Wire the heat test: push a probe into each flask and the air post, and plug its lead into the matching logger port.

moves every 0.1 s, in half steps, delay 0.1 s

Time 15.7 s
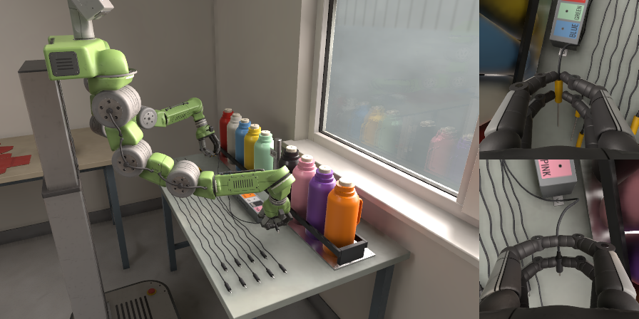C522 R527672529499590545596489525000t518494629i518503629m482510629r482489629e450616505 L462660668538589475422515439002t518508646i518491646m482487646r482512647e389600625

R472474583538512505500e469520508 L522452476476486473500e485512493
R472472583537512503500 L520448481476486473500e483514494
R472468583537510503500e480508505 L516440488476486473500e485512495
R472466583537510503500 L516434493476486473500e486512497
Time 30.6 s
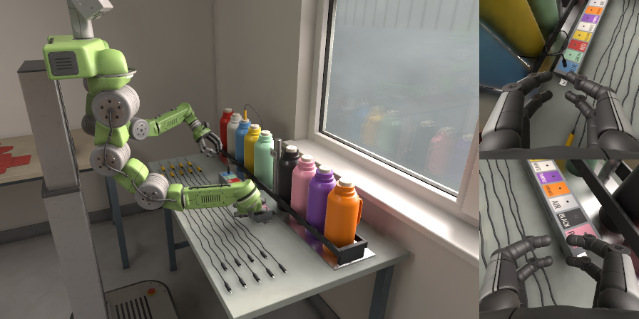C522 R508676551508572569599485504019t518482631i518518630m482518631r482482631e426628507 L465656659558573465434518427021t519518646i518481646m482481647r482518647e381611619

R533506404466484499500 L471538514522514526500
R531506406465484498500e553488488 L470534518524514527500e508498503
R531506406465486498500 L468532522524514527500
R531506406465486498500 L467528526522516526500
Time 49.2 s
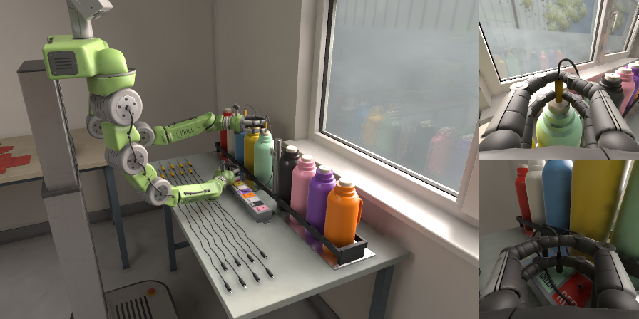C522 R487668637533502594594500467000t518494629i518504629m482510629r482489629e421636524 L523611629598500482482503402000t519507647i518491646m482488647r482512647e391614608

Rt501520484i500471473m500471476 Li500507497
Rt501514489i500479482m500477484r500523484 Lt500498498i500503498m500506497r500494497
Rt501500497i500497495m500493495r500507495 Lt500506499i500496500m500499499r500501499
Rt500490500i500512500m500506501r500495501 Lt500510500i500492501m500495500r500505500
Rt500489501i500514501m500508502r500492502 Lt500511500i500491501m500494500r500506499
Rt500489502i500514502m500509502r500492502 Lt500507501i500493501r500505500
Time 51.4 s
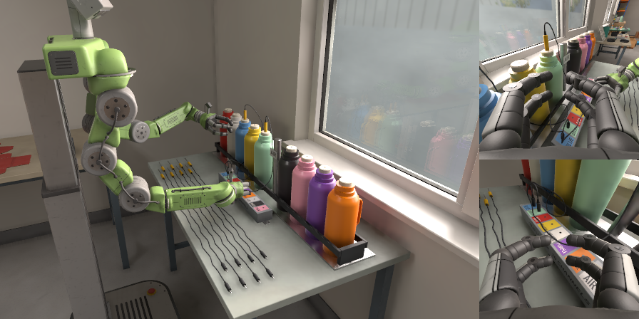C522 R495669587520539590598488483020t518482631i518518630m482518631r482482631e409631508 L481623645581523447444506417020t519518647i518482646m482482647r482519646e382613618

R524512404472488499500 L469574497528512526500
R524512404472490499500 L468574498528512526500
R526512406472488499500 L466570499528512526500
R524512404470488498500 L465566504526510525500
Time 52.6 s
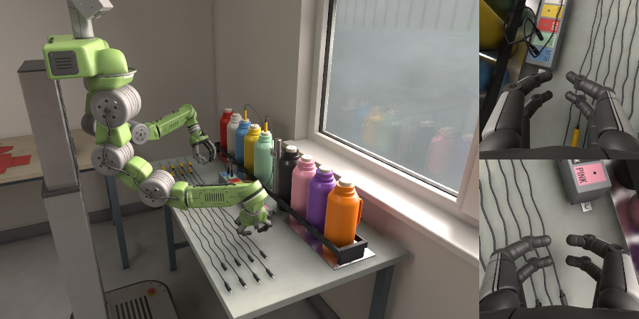C522 R509679524503587549597486518020t518482631i518518630m482518631r482482631e430624504 L455664653537586465420511442020t519518647i518482646m482482647r482519646e381615616

R519506407465484498500 L446532536528510526500e499504496
R519506407463486499500 L446530539526512525500
R519508407463486499500 L447530540528512523500
R519506410465484498500 L447528540529510525500
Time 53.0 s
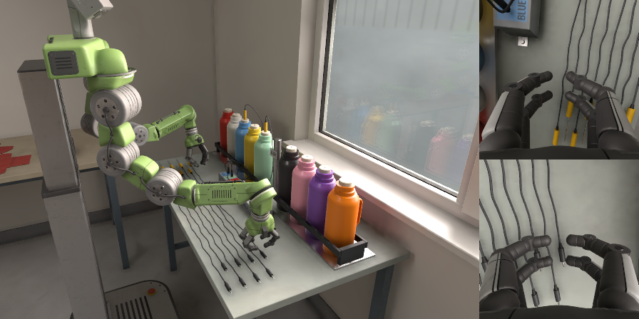C522 R513680502500597525595492530020t518482631i518518630m482518631r482482631e437621501 L443672661518596481413507451020t519518647i518482646m482482647r482519646e381616615

R517506414466484497500 L448528536526510525500
R514504431473488498500 L458524529521508519500
R512502452480492500500 L470518521515506513500
R508500476487494498500 L483508511510502507500
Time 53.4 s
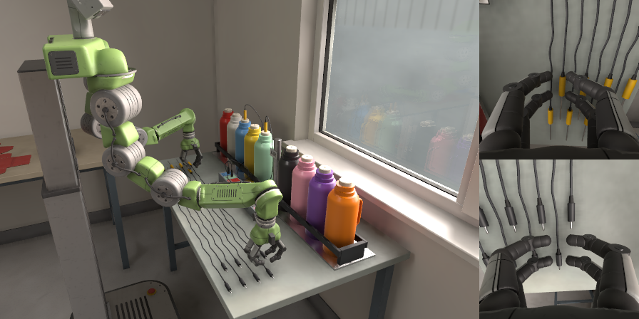C522 R517682485500600504592499540020t518482631i518518630m482518631r482482631e441621499 L433677669502600497410501457020t519518647i518482646m482482647r482519646e380619614

hold
hold
R499498501
hold
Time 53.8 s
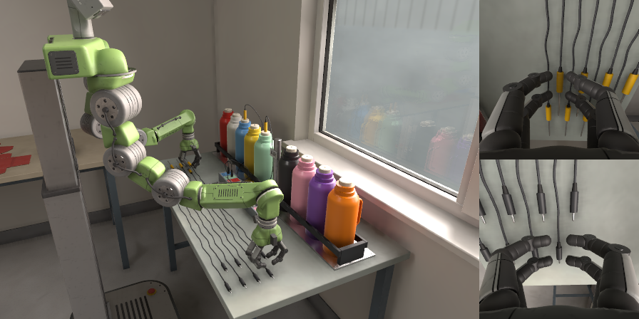C522 R517682483500600500591500541020t518482631i518518630m482518631r482482631e442621499 L432678670500600500409500458020t519518647i518482646m482482647r482519646e379620613

hold
hold
L499500499
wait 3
R497512500 L499512499500502500500
R499524501 L497524497
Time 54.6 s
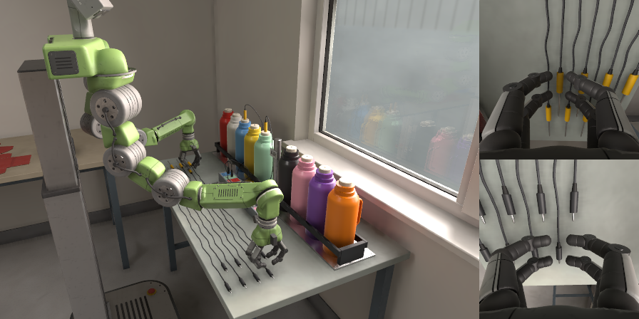C522 R517682483500600500591500541020t518482631i518518630m482518631r482482631e442621499 L432678669500600500409500458020t519518647i518482646m482482647r482519646e379620613

R500528500 L497528497
R499524499 L499524499
R497520500 L499520499
R497516500 L497516500
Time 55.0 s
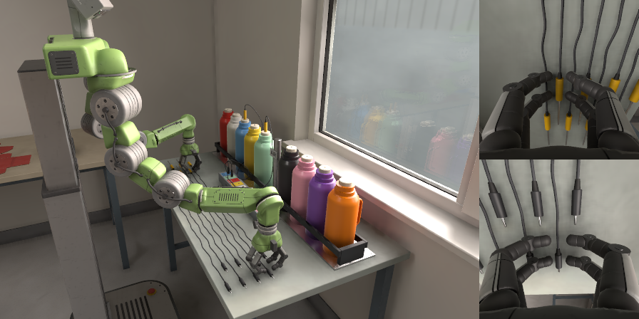C522 R517688483500600500591500541020t518482631i518518630m482518631r482482631e442622499 L432684669500600500409500458020t519518647i518482646m482482647r482519646e379621612

R497508500
R497502500
hold
Lt499501500
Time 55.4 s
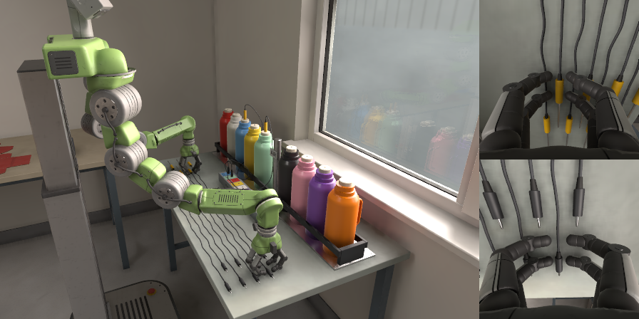C522 R517690483500600500591500541020t518482630i518518630m482517631r482482630e442623499 L432686669500600500409500458020t519518647i518482646m482481647r482519646e379622612

Rt500502500i500497500m500497500r500503500 Lt500497500i500502500m500503500r500498500
Rt500504500i500495500m500495500r500505500 Lt500495500i500504500m500505500r500496500
hold
Rt500504500i500495500m500495500r500505500 Lt500495500i500504500m500505500r500496500
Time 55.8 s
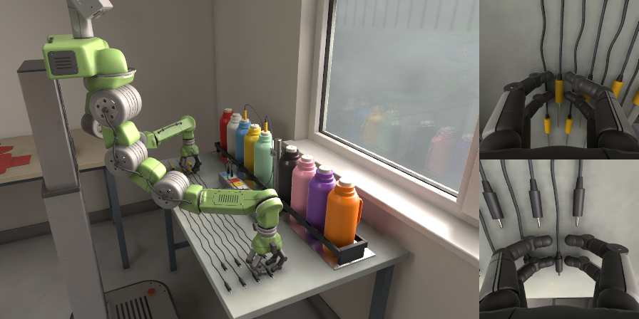C522 R517690483500600500591500541014t518485630i518515630m482514630r482485630e442623499 L431686669500600500409500458015t519515647i518484646m482484647r482516646e379622612

Ri500495500m500495500r500505500 Lt500495500i500504500m500505500r500496500
Rt500503500m500500501r500500501 Lt500495500i500504500m500505500r500496500
Rt500503500i500495500m500501500r500499500 Lt500495500i500505500m500500499r500501500
Rt500504500i500495500 Lt500495500i500505500r500501500
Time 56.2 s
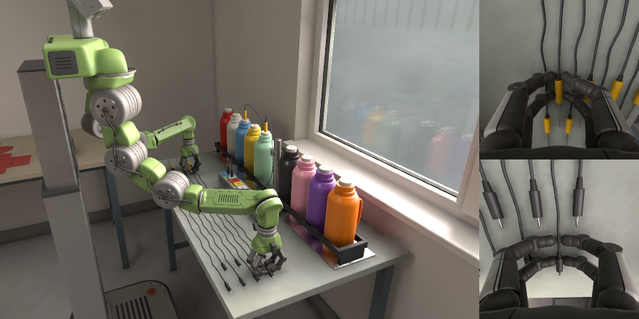C522 R517690483500600500591500541005t518488630i518510630m482512631r482487631e442623499 L432685669500600501409501458005t519509647i518488646m482487647r482514647e379622612

Rt500504500 Lt500499500i500501500m500502500r500499500
Rt500504500i500495500 L499504499t500497498i500505498m500508498r500493498
Rt500504500i500495500 Lt500492496i500511495m500513496r500487496
Rt500504500
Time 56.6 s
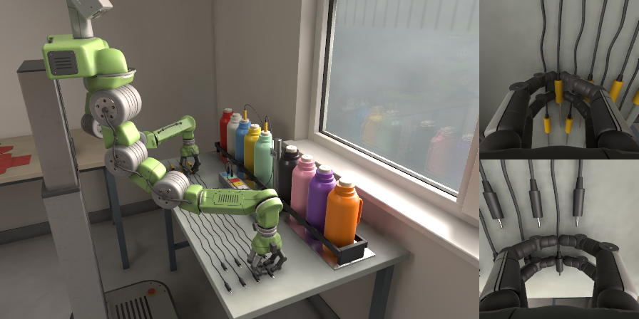C522 R517690483500600500591500541000t518492631i518507631m482513631r482486630e442623499 L432685669500600500409500458003t519508647i518489647m482488647r482514647e379622612

Rt500504497i500493496m500493497r500507497
Rt500513490i500480485m500480487r500520487 Lt500493497
Rt500520483i500471473m500471477r500529477
Rt500521482i500469471m500470475r500530475
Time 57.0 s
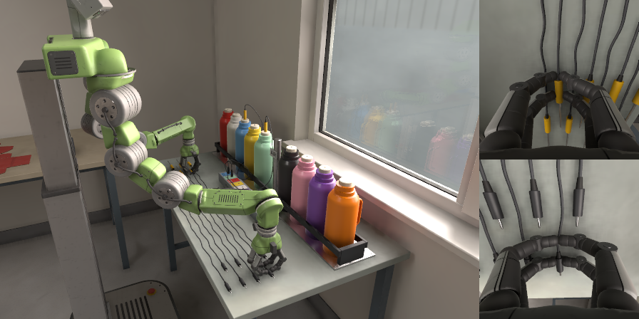C522 R517690483500600500591500541000t518493630i518505630m482510629r482489629e442623499 L432686669500600501409500458002t519507646i518490646m482488647r482513647e379622612

hold
Rt500519485i500472474r500530476
hold
Rm500470476
hold
Rt501519484
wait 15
R500480500 L499482499
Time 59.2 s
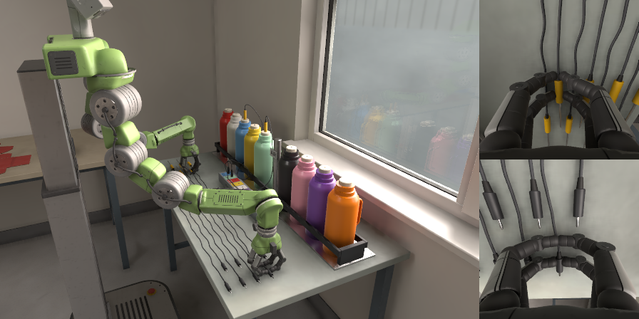C522 R517690483500600500591500541000t519494629i518504629m482510629r482489629e442623499 L432686669500600501409500458002t519507646i518490646m482488647r482513647e379622612

R499460504503500500500 L500460500499500499500
R497444528510504502500t500520483i500470472 L511438500493494490500
R492444555520508503500 L521430496488488481500
R490456576528508503500 L527440496485484476500
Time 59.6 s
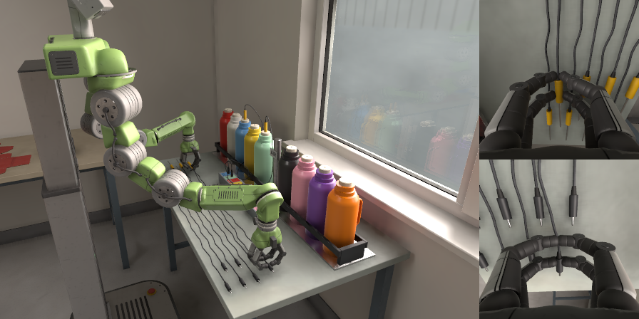C522 R517683485500600503592499540000t519494629i518504630m482510629r482489629e442621499 L433678669503600499410502457002t519507646i518490646m482488647r482513647e379619613

R487472590534508503500 L531454498485482473500
R487478596535510505500 L535464496485480473500
R488480595535512505500 L535466496484480471500
R488480595535510505500 L535468496485480470500
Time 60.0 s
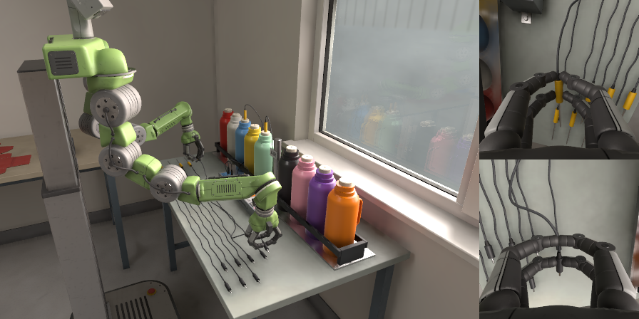C522 R515676504498597525594493533000t519494629i518504630m482510629r482489629e440618501 L441667668523597490418514445002t519507646i518490646m482488647r482513647e378616614

R487480596537510503500 L533466496485480470500
R487480596537510503500 L531466498484480471500
R487480596535510505500 L531464501484482471500
R486478595534510503500 L528462503485482470500
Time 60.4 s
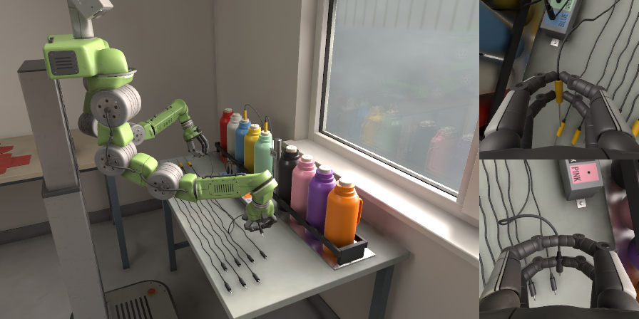C522 R513671525498587549597489523000t519494629i518504630m482510629r482489629e437617503 L449660667545588484431523431002t519507646i518490646m482488647r482513647e377615615

R486476595534510503500e479514512 L525460509486480471500
R486474595534510503500 L522456512486480471500
R484474593534510503500 L519452517485480470500
R483470592532510502500 L515448524484482471500
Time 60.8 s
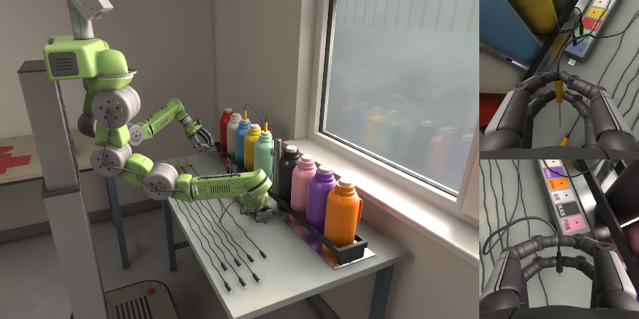C522 R510666546500574568598487513000t519494629i518504630m482510629r482489629e432619506 L456651669565575484448527419002t519507646i518490646m482488647r482513647e375616614

R483468592531510503500 L512446530484482471500
R483468592531510503500 L508438540485480470500
R480466592530508502500 L503434547486480471500
R480464589530508502500 L496428554486482471500
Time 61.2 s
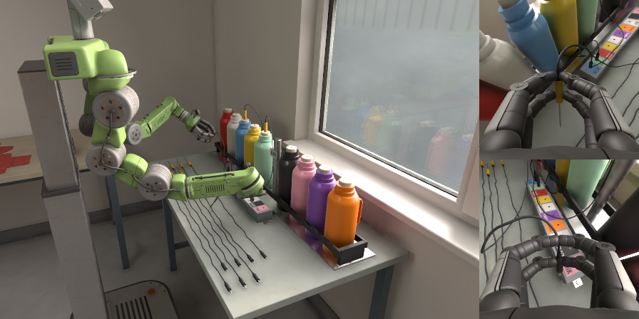C522 R506659566504557582599488503000t519494629i518504630m482510629r482489629e427621508 L459638676581557486466527410002t519507646i518490646m482488647r482513647e374615616

R480464589528508503500 L492424558485482473500
R481464590527508502500 L492424561485480473500
R480464592528510501500 L492424561486480471500
R480464589530510502500 L492424561486482471500
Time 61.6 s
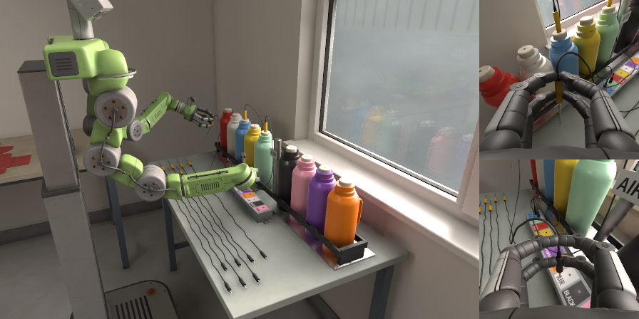C522 R502651586508540591599490496000t519494629i518504630m482510629r482489629e422623511 L459622689592538493484521404002t519507646i518490646m482488647r482513647e374613622

R480466589528508503500 L492424561485482473500
R480464589528508503500 L493424562486480474500
R480464589530510502500 L497424561488480473500
R481464587528510501500 L506428561489482474500
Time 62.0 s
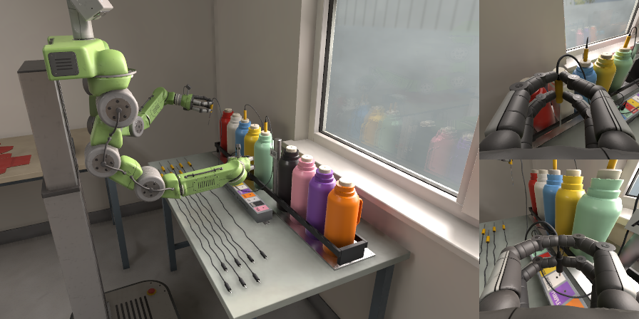C522 R498643606513521597599495488000t519494629i518504630m482510629r482489629e420625513 L457605703598518503501512401002t519507646i518490646m482488647r482513647e374610629

R482466585527508502500 L516436560489484477500
R485472570521506502500 L534448556493486481500
R489482549516506502500 L551462550499490487500
R494490523 L566476542503494494500
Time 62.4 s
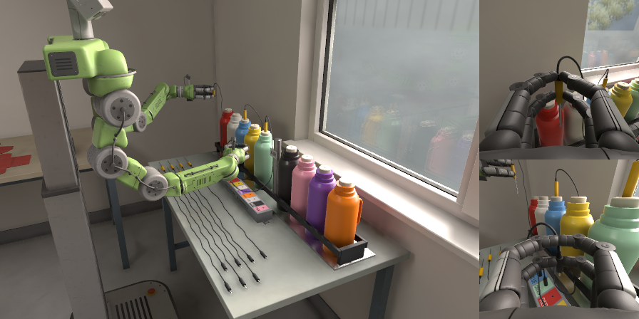C522 R495636624518504598598499482000t519494629i518504630m482510629r482489629e421627517 L461591717599502514514503401002t519507646i518490646m482488647r482513647e376607636

L570490532
R497498497 L563496522504498501500
L548498515
L525500506504498501500
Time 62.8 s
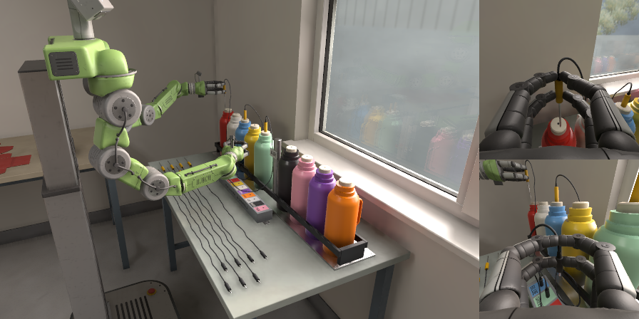C522 R494635627520500598598500480000t519494629i518504630m482510629r482489629e421627518 L475588726599500516516504401002t519507646i518490646m482488647r482513647e384602645

hold
hold
hold
R500498497 L500498497
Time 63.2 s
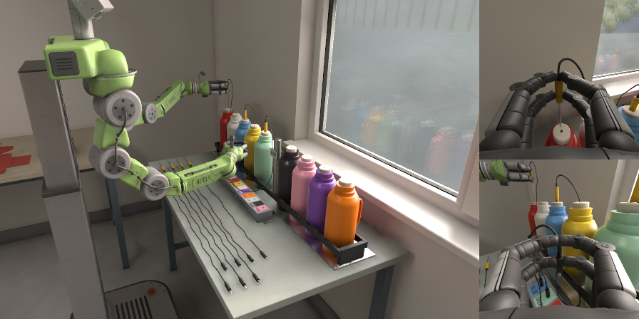C522 R494635627520500598598500480000t519494629i518504630m482510629r482489629e421627518 L478589727599500517517506402002t519507646i518490646m482488647r482513647e386601646

hold
R500498497
hold
hold
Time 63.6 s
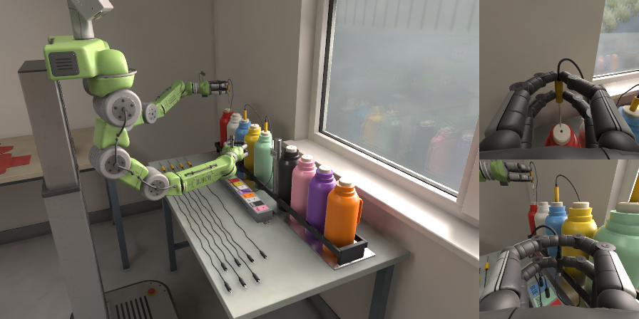C522 R494635627520500598598500480000t519494629i518504630m482510629r482489629e421627518 L478589727599500517517506402002t519507646i518490646m482488647r482513647e386601646

hold
R500498497
hold
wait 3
L499496496
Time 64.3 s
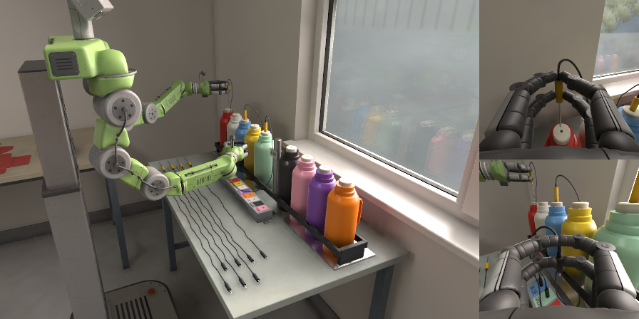C522 R494634627520500598598500480000t519494629i518504630m482510629r482489629e421627518 L478589727599500517517506402002t519507646i518490646m482488647r482513647e386601646

L497496494
hold
L499496496
hold
hold
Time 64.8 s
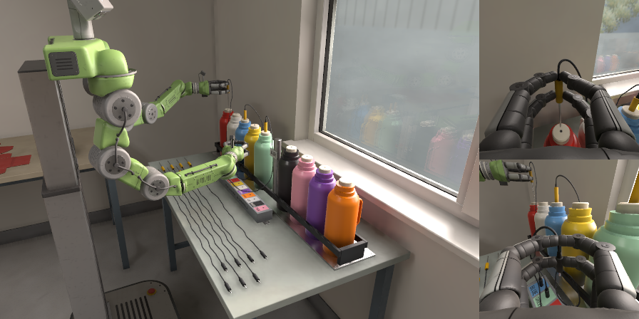C522 R494634627520500598598500480000t519494629i518504630m482510629r482489629e421627518 L478588727599500517517506402002t519507646i518490646m482488647r482513647e386601646

L497508497499500501500
L497518497
L497520497499500501500
L499516496
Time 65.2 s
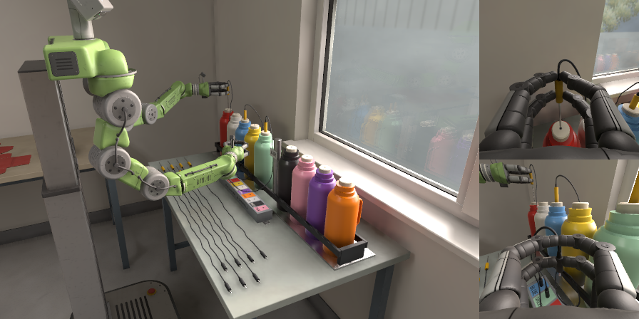C522 R494634627520500598598500480000t519494629i518504630m482510629r482489629e421627518 L478591727599501517517506402002t519507646i518490646m482488647r482513647e386602646

hold
hold
hold
hold
L499514499t500489495i500516493m500518492r500483492
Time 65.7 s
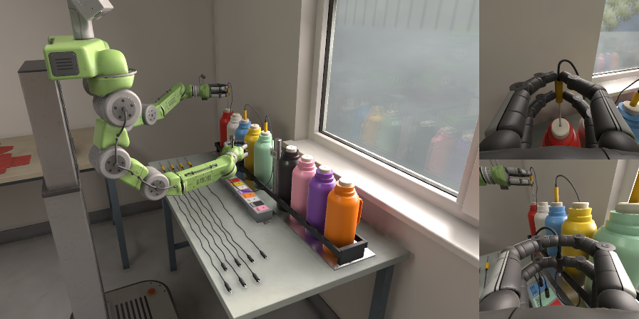C522 R494634627520500598598500480000t519494629i518504630m482510629r482489629e421627518 L478593727599501517517505402001t519507646i518490646m482488647r482513647e385602646

L500530497t500484492i500523488m500525488r500475488
L500542497t500484491i500524487m500526487r500475487
L500544497t500484491
L500550497
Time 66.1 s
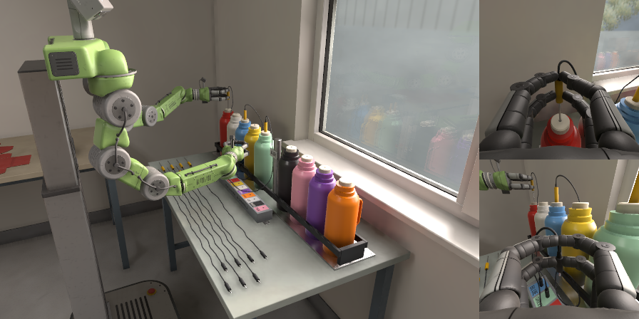C522 R494634627520500598598500480000t519494629i518504630m482510629r482489629e421627518 L478598727599501517517505402000t519507646i518491646m482489647r482512647e385604646

L503562497
L504564499
L504570499
L504556499
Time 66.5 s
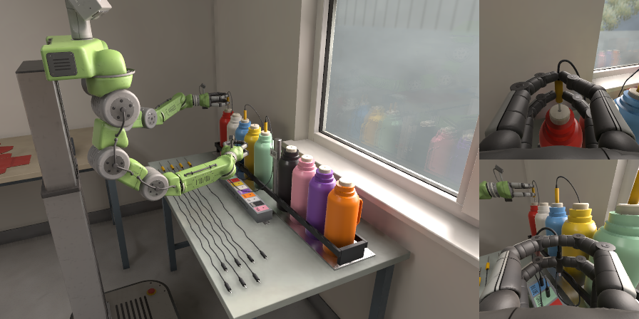C522 R494634627520500598598500480000t519494629i518504630m482510629r482489629e421627518 L478606726599500517517506402000t519506646i518491646m482489647r482512646e386607646

L504550499
L504536499
hold
hold
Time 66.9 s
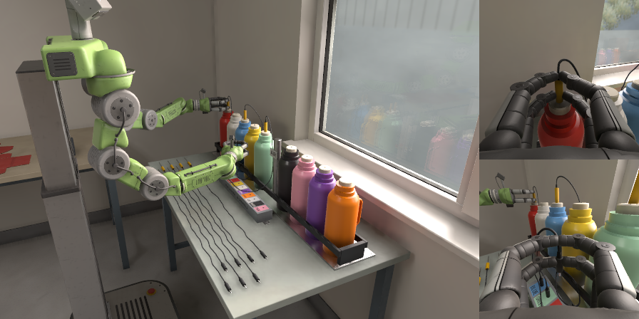C522 R494634627520500598598500480000t519494629i518504630m482510629r482489629e421627518 L478611727599499517517506402000t519506646i518491646m482489647r482512646e386609646

hold
R504516501500506500500 L504516499
R510536502499512501500 L503508497
R510556502499516501500 L503502497
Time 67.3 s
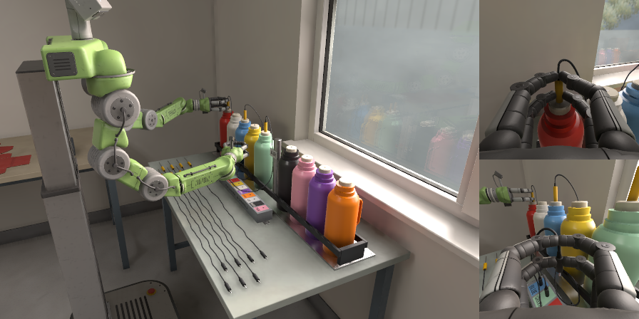C522 R494636627523500597597500477000t519494629i518504630m482510629r482489629e421627518 L478611727599500517517506402000t519506646i518491646m482489647r482512646e386608646

R504568501497518500500 L503500497
R491572503497512500500 L503498497
R482566501500506500500
R482556501
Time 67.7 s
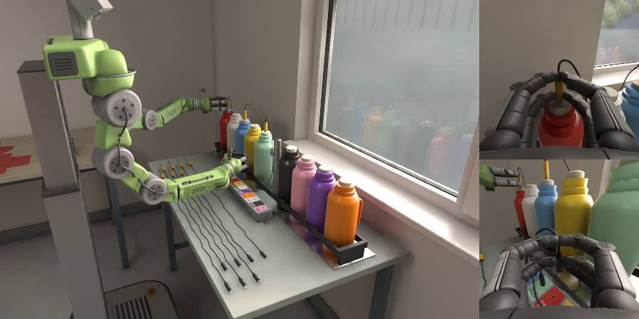C522 R495651628532502595595500468000t519494629i518504630m482510629r482489629e419631518 L478611727599501517517505402000t519506646i518491646m482489647r482512646e385608645

R487548501
R490540501
R494532500
R499518499
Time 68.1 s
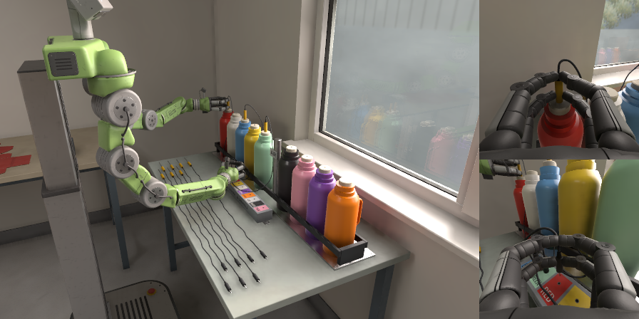C522 R492661628533501594594500467000t519494629i518504630m482510629r482489629e418634519 L478611727599501517517505402000t519506646i518491646m482489647r482512646e385608645

R499506499499500501500
hold
hold
R500500497 Lt499486493i500521489m500523488r500477489
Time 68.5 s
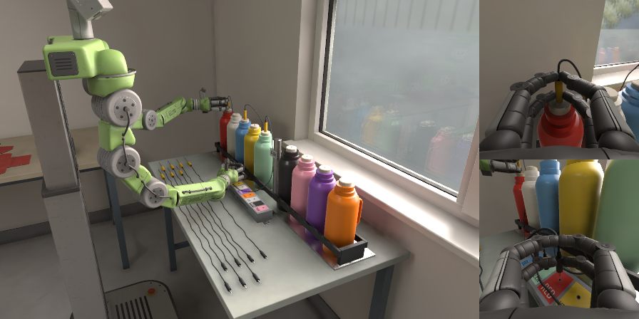C522 R492663628533502594594500467000t519494629i518504630m482510629r482489629e419635519 L478611727599501517517505402000t519506646i518491646m482489647r482512646e385608645

Lt499488494i500517491m500520490r500481491
Lt500490495i500515493m500518492r500483492
Lt500491496i500513494m500516493r500485493
Lt500492497i500512495m500515494r500486494
Li500511495m500514494r500487495
Lt500493497i500510496m500513495r500488495
R499506496
R497512494501500499500 Lm500512495
R497516494
R499514496 Li500509496
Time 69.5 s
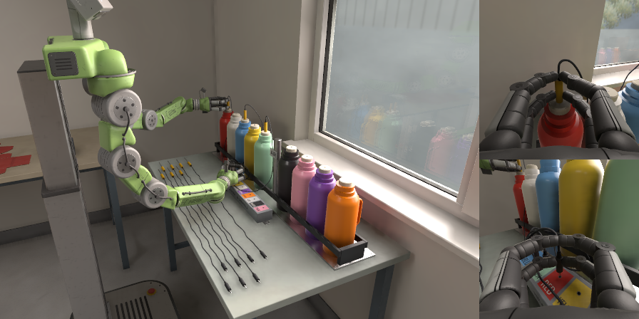C522 R491664628533501594594500467000t519494629i518504630m482510629r482489629e419635519 L478611727599501517517505402000t519507646i518491646m482489647r482513647e385608645

R499508496
R499506496
hold
Lm500512495r500489495
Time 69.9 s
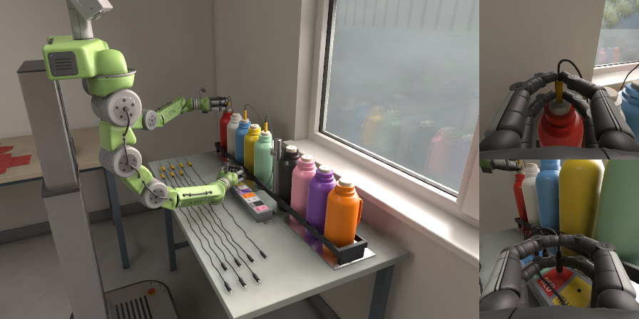C522 R491666628533501594594500467000t519494629i518504630m482510629r482489629e419636519 L478611727599501517517505402000t519507646i518490646m482488647r482513647e385608645

R499506496
R499514496
R497524494
R496530493m500470475
R494536491
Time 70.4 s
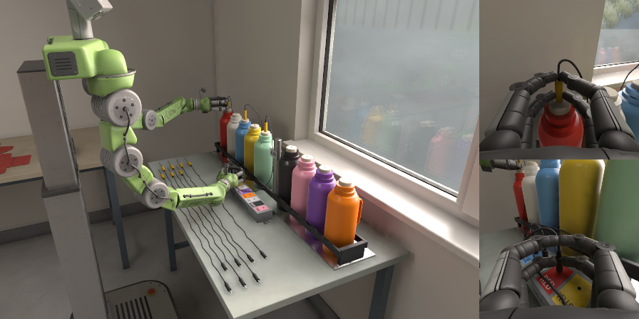C522 R491667628533500594594500467000t519494629i518504630m482510629r482489629e420636520 L478611727599501517517505402000t519507646i518490646m482488647r482513646e385608645

R496530493
hold
hold
hold
hold
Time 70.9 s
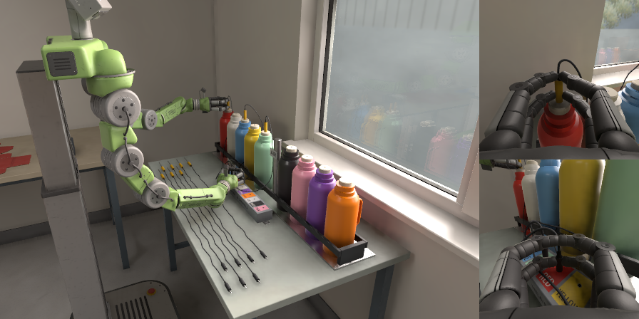C522 R491668628533500594594499467000t519494630i518504630m482510629r482489629e420636520 L478611726599501517517505402000t519507646i518490646m482488647r482513646e385608645

hold
R497516494 Lt500494497r500489496
R499508496
R499502496
R499498499
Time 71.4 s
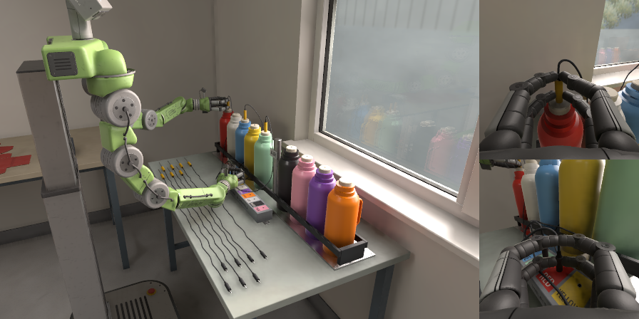C522 R491668628533501594594500467000t519494629i518504630m482510629r482489629e420636520 L478611727599501517517505402000t519507646i518490646m482488647r482513647e385608645

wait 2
Ri500470472 Li500509497r500489496
Rt500513489i500478482m500477484r500523484 Lt500498499i500505498m500507497r500493497
Rt500500497i500497494m500493495r500507495 Lt500505500i500497500m500499499r500500499
Rt500489502i500512501m500506501r500494501 Lt500510501i500492501m500494500r500505500
